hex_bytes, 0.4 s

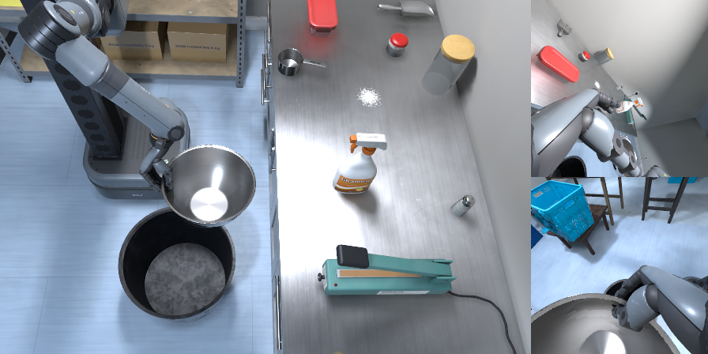R -200 1187 556, 46 72 -52, -87 48 -10, 0, tips 16 38 121, 24 50 122, 6 55 124, -13 53 120. L -35 921 1199, -15 -13 -98, -94 -30 18, 96, tips 17 13 122, 29 -106 123, 6 -107 125, -18 -107 121. Camera 2116, 6 89 45, 100 -7 0

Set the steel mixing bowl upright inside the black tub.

814CBA90466D969A2CFFF8008008008008008008008008008008008008008007FF800800800000800800800800800800800800800800800800
